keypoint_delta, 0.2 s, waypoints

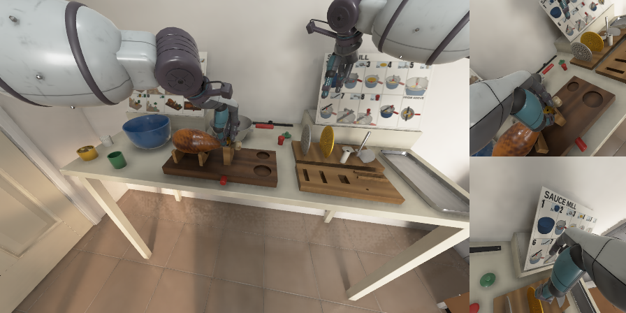R 369 151 624, 1 100 -1, 77 0 64, 59, tips 21 4 153, 21 112 155, 9 54 93. L -27 249 437, 2 100 5, -45 5 -89, 15, tips 22 -40 153, 34 -76 155, 9 -76 154. Base. Head 0 36. Camera 393, 0 59 80, 100 0 0

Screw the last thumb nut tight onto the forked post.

R500500500503500503496500498t500500500i500500500m500500499 L495500504508499512506501478t499491498i499505499m500504499 B500500500 E500500
